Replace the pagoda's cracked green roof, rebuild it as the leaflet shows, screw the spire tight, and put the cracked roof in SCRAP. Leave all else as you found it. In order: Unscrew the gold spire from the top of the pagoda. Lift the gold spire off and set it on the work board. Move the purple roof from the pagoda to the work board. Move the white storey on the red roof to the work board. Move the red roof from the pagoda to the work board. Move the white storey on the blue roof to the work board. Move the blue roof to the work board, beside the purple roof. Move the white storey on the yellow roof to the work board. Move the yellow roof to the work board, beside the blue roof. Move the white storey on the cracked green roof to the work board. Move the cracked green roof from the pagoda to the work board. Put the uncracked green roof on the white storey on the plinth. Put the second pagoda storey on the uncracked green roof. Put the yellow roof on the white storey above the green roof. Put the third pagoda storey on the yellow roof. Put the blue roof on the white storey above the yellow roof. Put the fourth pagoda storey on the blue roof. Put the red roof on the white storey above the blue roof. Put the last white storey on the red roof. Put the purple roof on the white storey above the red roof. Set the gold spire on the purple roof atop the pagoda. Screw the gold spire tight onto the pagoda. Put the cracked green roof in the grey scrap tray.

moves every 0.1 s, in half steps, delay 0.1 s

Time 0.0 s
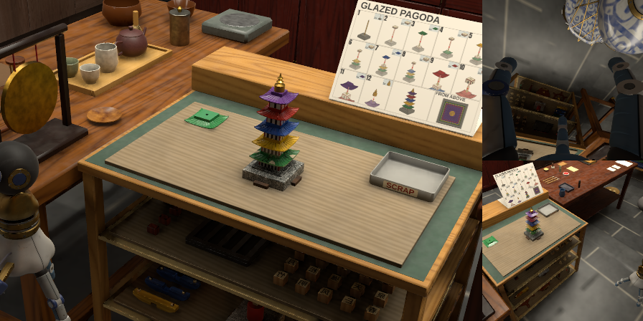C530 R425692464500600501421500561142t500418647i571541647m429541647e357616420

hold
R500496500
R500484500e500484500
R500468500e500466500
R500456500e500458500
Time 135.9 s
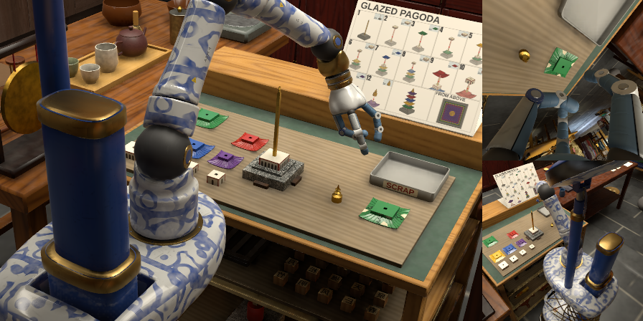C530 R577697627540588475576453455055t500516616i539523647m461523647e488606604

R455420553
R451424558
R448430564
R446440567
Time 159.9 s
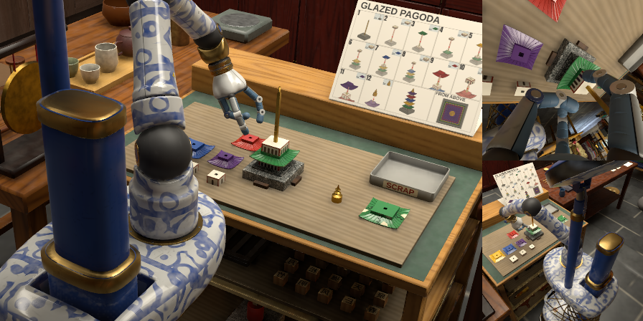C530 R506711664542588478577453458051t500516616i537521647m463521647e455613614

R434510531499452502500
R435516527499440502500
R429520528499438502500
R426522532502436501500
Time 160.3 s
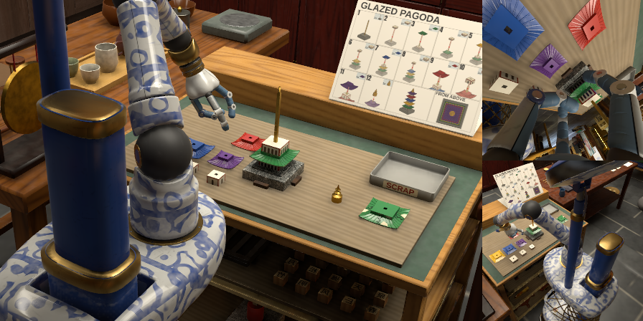C530 R493714670547588493587453487051t500516616i537521647m463522647e450611611

R426524532502436501500
R426522532500438503500
R426522532500438503500
R426522532500436503500
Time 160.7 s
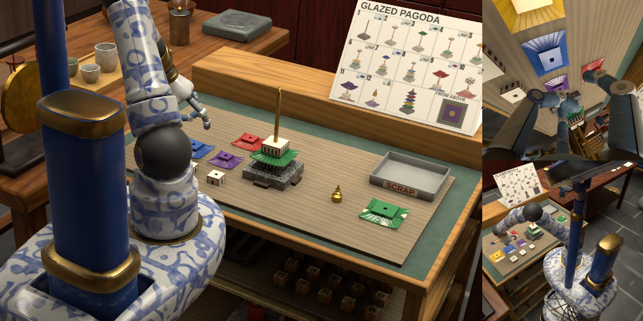C530 R476719678544589515584454530052t500516616i537521647m463522647e445610607

R426524532500436503500
R427524533500438503500
R432522531502440501500
R445516524502452501500
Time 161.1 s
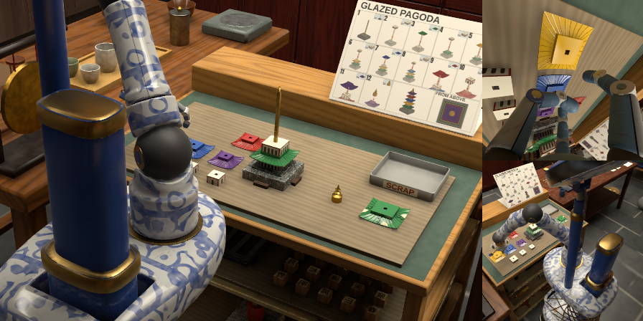C530 R459724685532589533561454565052t500516616i537521647m463522647e443610607

R462510517500466503500
R482506509499482502500
R496502502
hold
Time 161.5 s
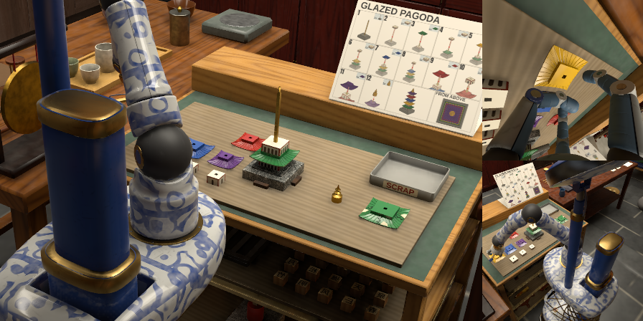C530 R452726688524589539545455577052t500516616i537521647m463522647e443611608

R500500500502500501500
hold
hold
R502510501
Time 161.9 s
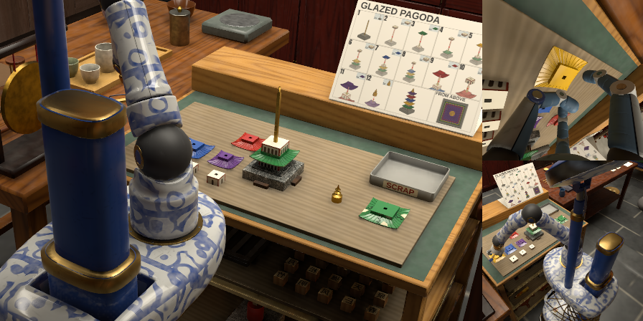C530 R452726688523589539545454577052t500516616i537521647m463522647e443611608

R503524503
R503536503
R502540501
R502536501
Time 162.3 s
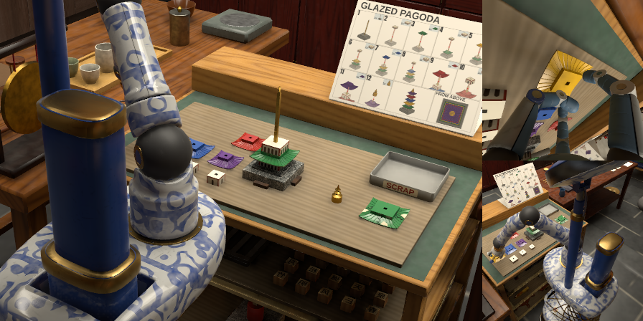C530 R452732689523589539545455577052t500516616i537521647m463522647e442614610

R500526500
R500514500
hold
hold
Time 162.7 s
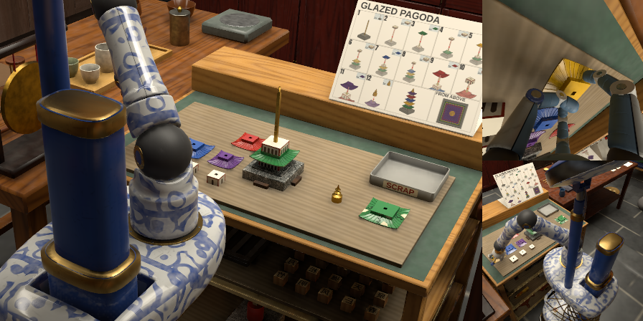C530 R452737689523589539545454577052t500516616i537521647m463522647e439618613

hold
Ri490494501m509495501
hold
Ri490494500m509494501
R501500498i489493499m510494500
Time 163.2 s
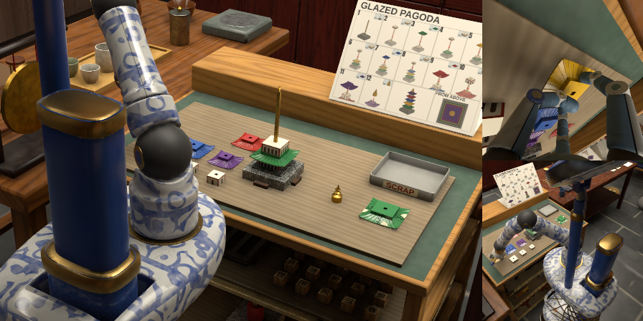C530 R452737689523589540545454576042t500515616i531518648m469518648e439618613

Ri488493498m511493499
Ri489494498
Rm511494498
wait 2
R498484499
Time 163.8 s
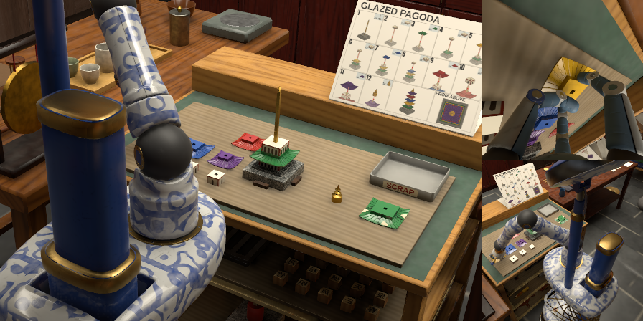C530 R452736689523589540545454576040t500516616i531516649m471516649e439618613

R501462498497502500500
R510436495500506500500
R516420493500510500500
R527422486500528500500
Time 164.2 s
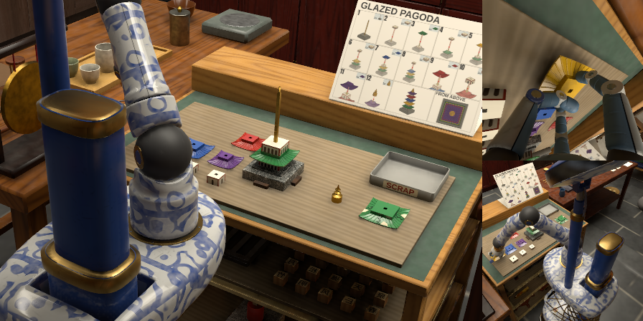C530 R454726688524589539547454575038t500516616i530513649m471512649e444610607

R540432481500544500500
R547434479500552500500
R551432477498554499500
R553430477498554499500
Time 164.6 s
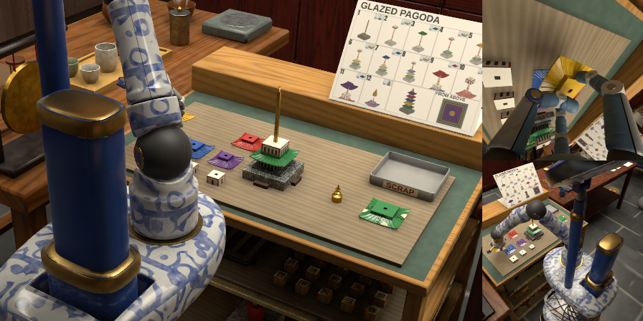C530 R463711684535589529569455556037t500516616i530513649m471512649e447605601

R555428479498554499500
R553430477500554497500
R553430477500554497500
R555430476498554499500
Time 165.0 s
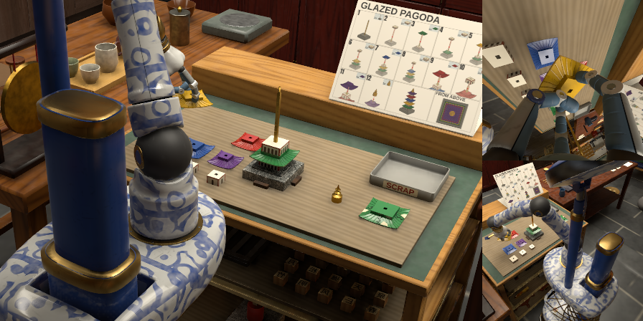C530 R473698680543589515584455529037t500516616i530513649m471512649e449603598

R556430477500554500500
R555430479500554497500
R555434479498554499500
R552444479498554499500
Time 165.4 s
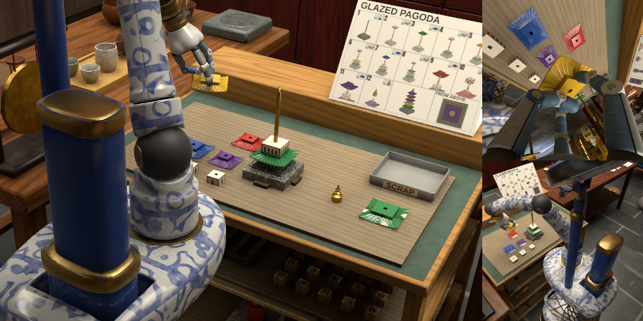C530 R485682674545589497589455494037t500516616i530513649m471512649e452602598

R549454479498552499500
R552462476498544499500
R563468469500532497500
R576476457500518497500
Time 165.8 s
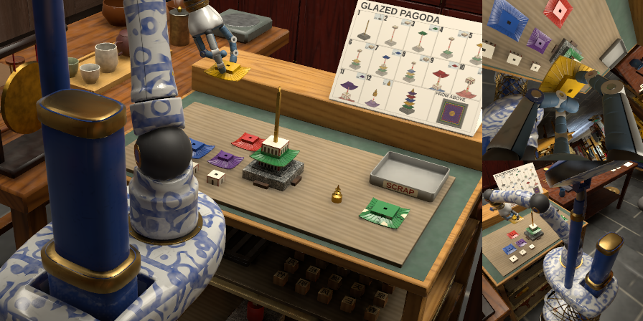C530 R498671668540589479579455459037t500516616i530513649m471512649e457603602

R587484450
R588498449
R585508449500500500500
R566510459
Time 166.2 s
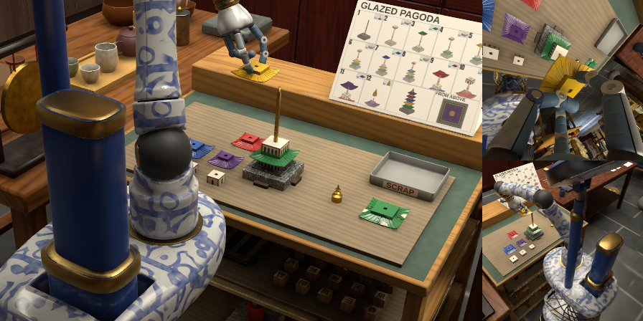C530 R515669659539589477577455455037t500515616i530513649m471512649e462600598

R546508471
R523502485
hold
hold
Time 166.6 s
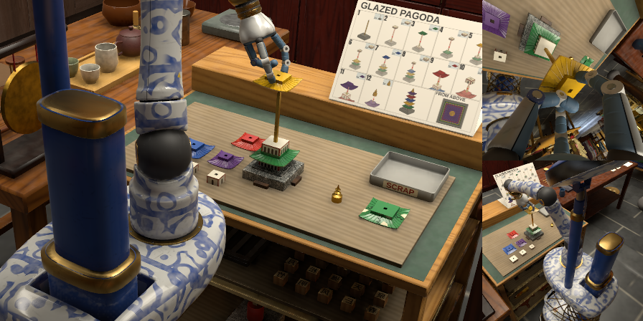C530 R526671653539589478577455455037t500516616i530513649m471512649e466598595

hold
R503506500496498499500
R505514497493498496500
R504520498
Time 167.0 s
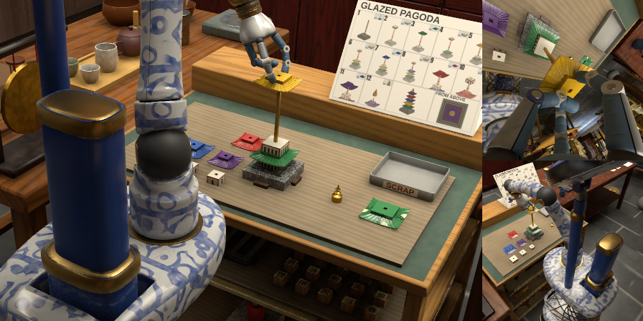C530 R527672652540588476577453457037t500516616i530513649m471512649e465599597

R501522498
R500522500
R498522499
R500522500
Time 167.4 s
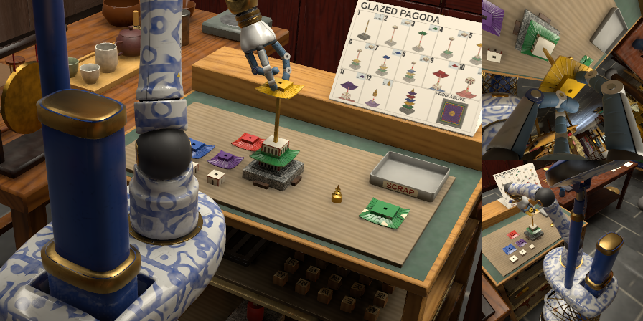C530 R527676652541588475577452457037t500516616i530513649m471512649e465600598

R500518500500498500500
R500510500
R498502499500500500500
hold
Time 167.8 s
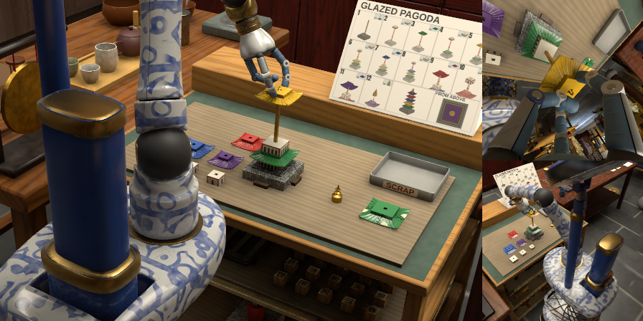C530 R527680652541588475577452458037t500515616i530513649m471512649e465601599

hold
R500516500
R500536500
R500556500
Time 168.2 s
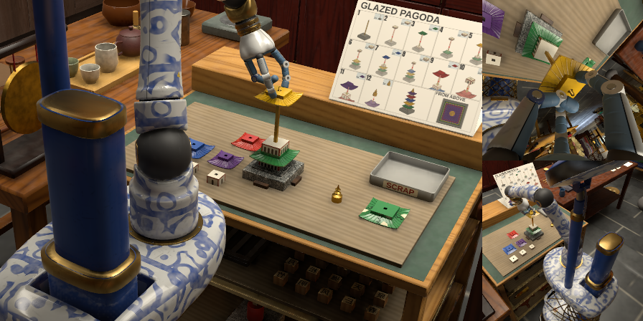C530 R527682652541588475577452458037t500516616i531513649m471512649e465601600

R498572499
R498582499
R500582500
R498570499
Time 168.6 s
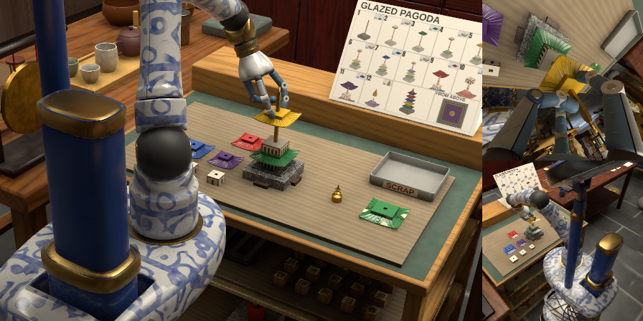C530 R527699652541587475577452458037t500516616i531513649m471512649e464607608

R498556499
R498538499
R498524499
R498512499
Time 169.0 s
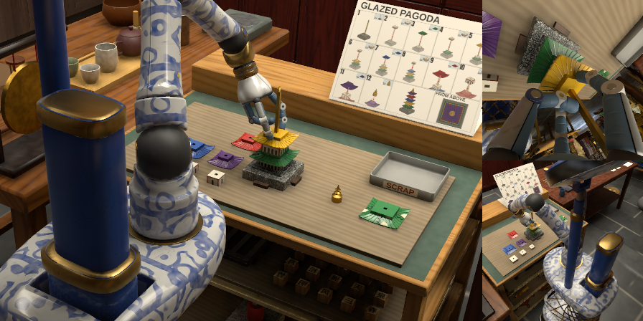C530 R527711652541587475577452458037t500516616i531513649m471512649e464610612

hold
hold
hold
Ri508505500m489506500
Ri511506500
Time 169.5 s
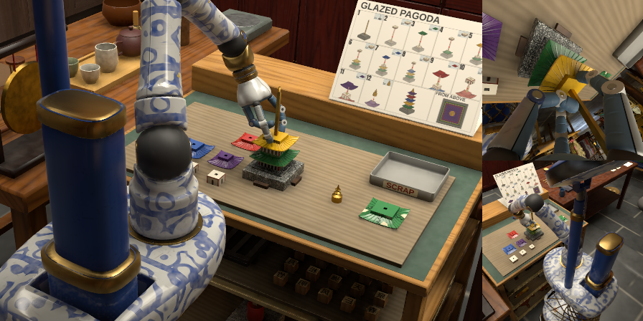C530 R527712652542588475577452458038t500516616i531514649m471512649e464610612

R500500500i512507500
Ri506504499m494505499
R500500500i498501499m500503499
Ri495500498m502502498
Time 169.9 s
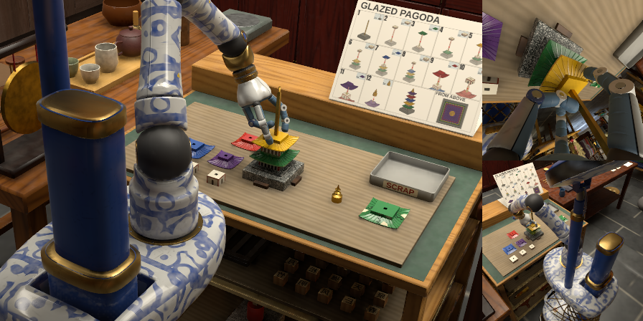C530 R527712652541588475577452458054t500516616i541520648m461519649e464610612

Ri495500499m503501499
Rm502501499
hold
hold
R495482503
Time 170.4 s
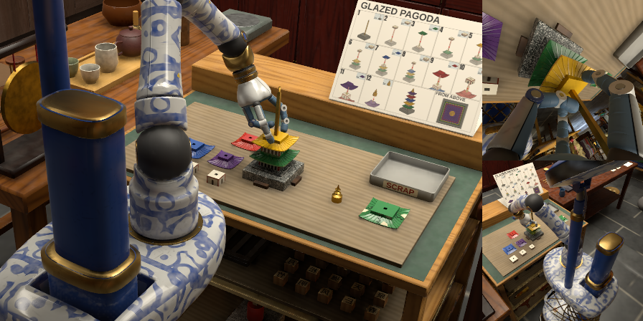C530 R527712652541588475577452458050t500516616i536520647m464521647e464610612

R484464510
R461462524
R435470539
R419482546
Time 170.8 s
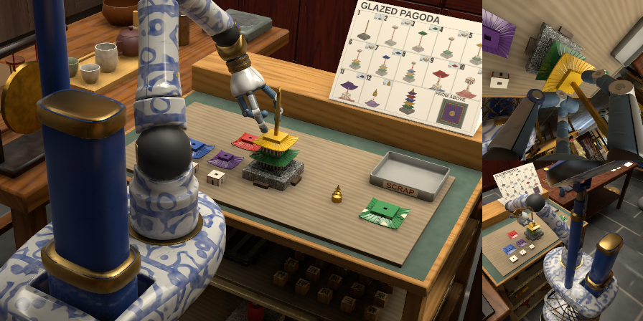C530 R520705656541588475577452458049t500516616i536520647m464521647e462609610

R413496541
R409512530
R405524519502500501500
R407534508
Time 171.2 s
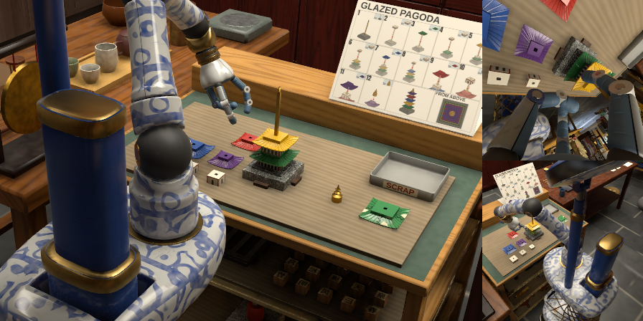C530 R498706664541588476577452457049t500516616i536520647m464521647e452611611

R409538502
R408540500502500501500
R409542499
R411542500502500501500
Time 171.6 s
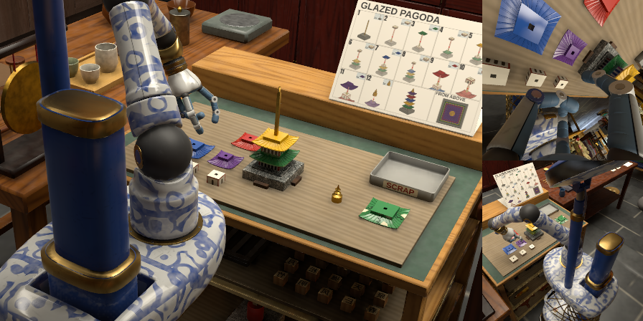C530 R480714664541588476577453457049t500516616i536520647m464521647e445614611

R409542502503500503500
R411540500
R415538498
R433530501502500501500
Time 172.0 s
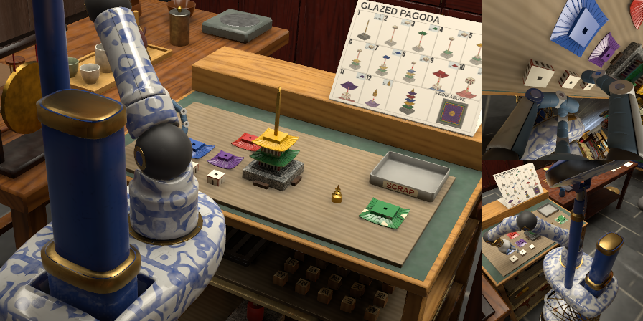C530 R458724663540589477577454457049t500516616i536520647m464521647e434620612

R455520501
R477510499
hold
hold
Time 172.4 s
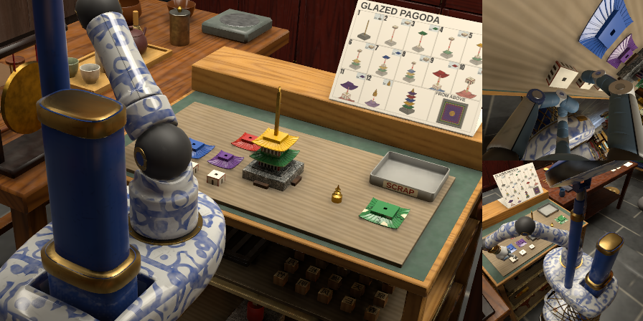C530 R451727663540589478577454456049t500516616i536520647m464521647e431622612

hold
R500510500
R500524500
R500536500
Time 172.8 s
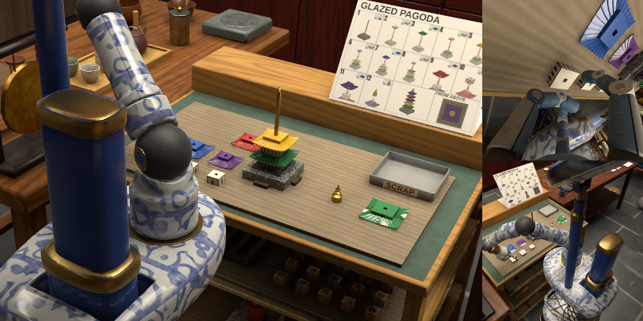C530 R451729663540589478578454456049t500516616i536520647m464521647e431623613

R500542500
R500538500
R500528500
R500514500
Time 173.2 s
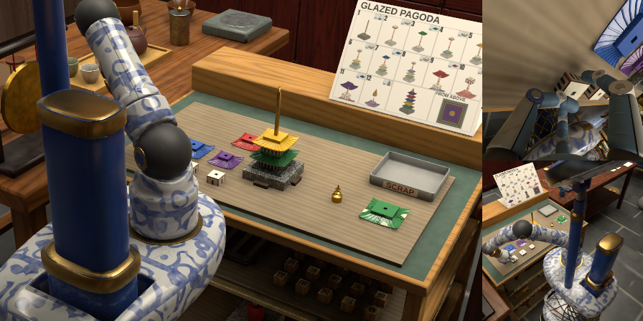C530 R451737663540589477577454456049t500516616i536520647m464521647e430628616

R500504500
hold
hold
Ri492496500m508495500
Ri490495501m510494501
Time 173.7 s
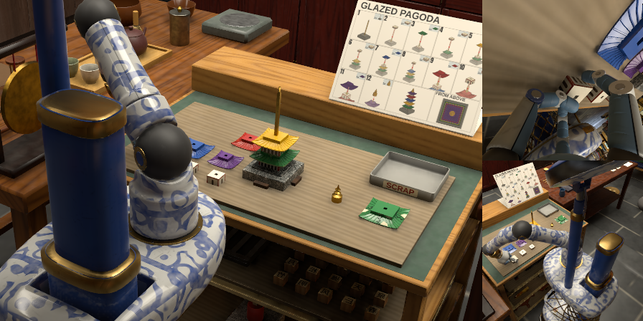C530 R451739663540589478578454456049t500515616i536520647m464521647e429629616

Ri490495500m510494500
Ri490494500m510494500
Ri488494498m512494498
hold
hold
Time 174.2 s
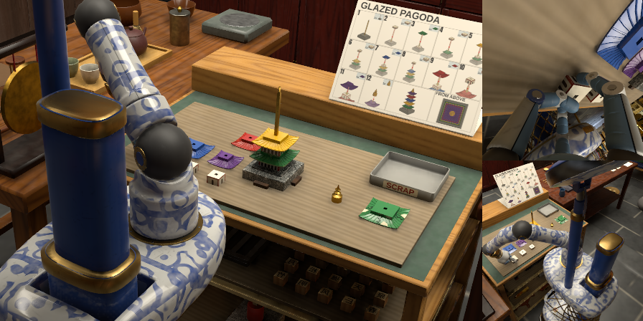C530 R451738663540589478577454456037t500516616i529515649m471515649e429629616

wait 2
R499482502
R500458500
R510430498
R522412495
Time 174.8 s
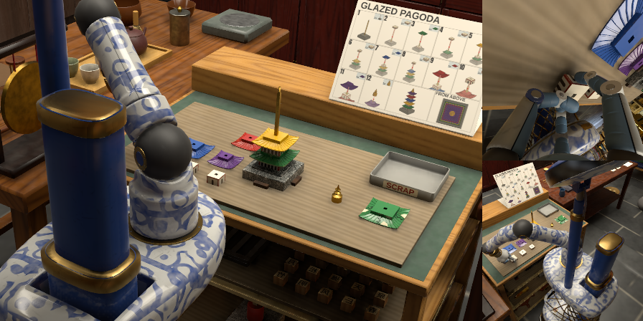C530 R451734663540589478578454456036t500516616i529513649m471513649e430626615

R539408494
R555412491
R563414491
R563414491
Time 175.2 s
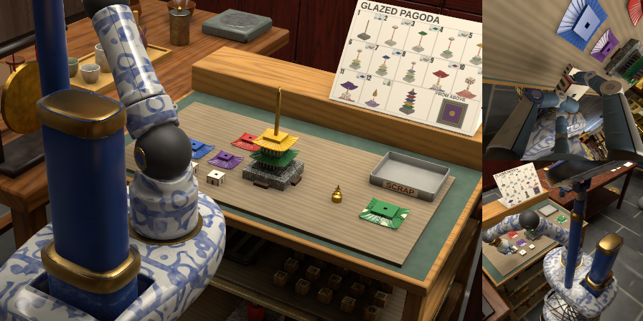C530 R461712662539589478578455456036t500515616i529513649m471512649e439611606

R562414489
R562414489498502499500
R563414491
R560416491
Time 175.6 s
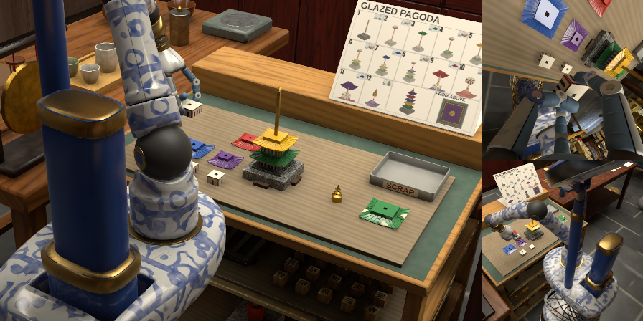C530 R473696660539589478578455456036t500516616i529513649m471512649e445605600

R563418491
R567420489
R577430487
R585444486498502499500
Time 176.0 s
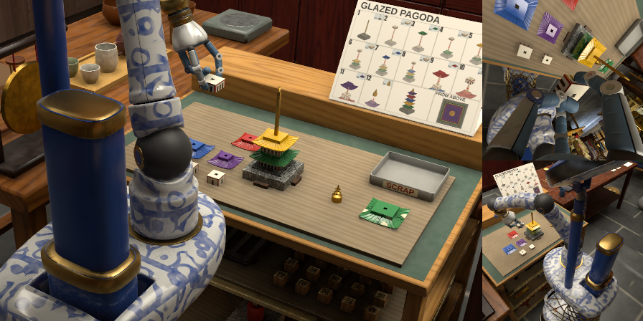C530 R488677658539589478578455456036t500516616i529513649m471512649e453599594

R594462485
R600480485
R601498483500500500500
R598510484
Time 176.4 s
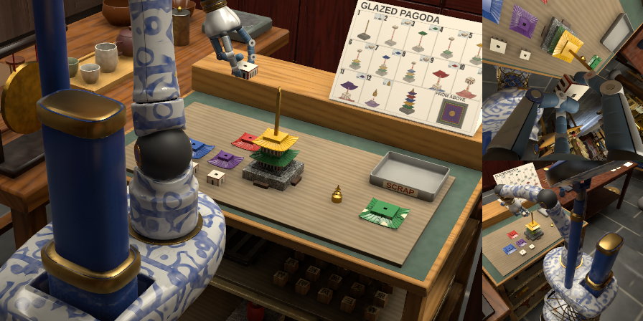C530 R511669655539589477577455455036t500516616i529513649m471512649e462598594

R577512487
R552508492
R525504495
R508502499
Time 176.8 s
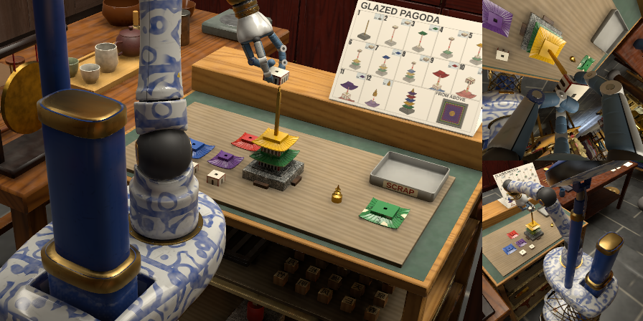C530 R526671653539589477577455455036t500516616i529513649m471512649e465599596

hold
hold
R500510497498498496500
R501522496498498493500
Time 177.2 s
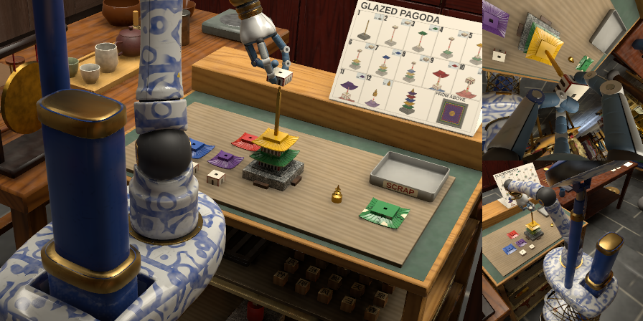C530 R526672652540589477577454456036t500516616i529513649m471512649e465599596

R501526498498498493500
R500526500
R500524500
R500522500
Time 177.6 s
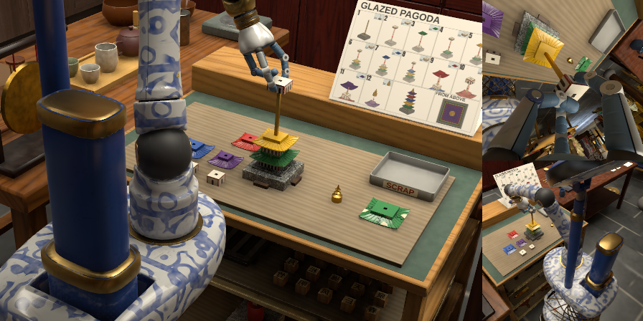C530 R527677652543587476576451457036t500516616i529513649m471512649e464600597

R500522500
R500520500
R498512499
hold
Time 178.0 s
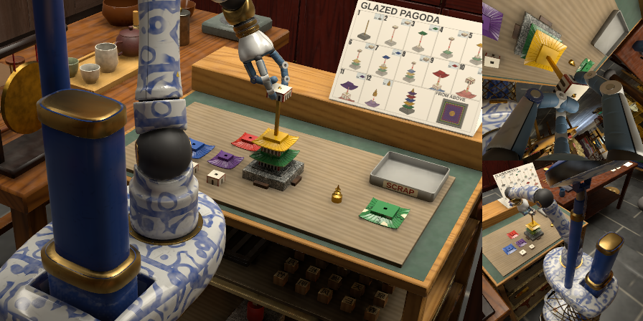C530 R527682652543587476576451457036t500516616i529513649m472512648e464601599

hold
hold
R500520500
R500544500
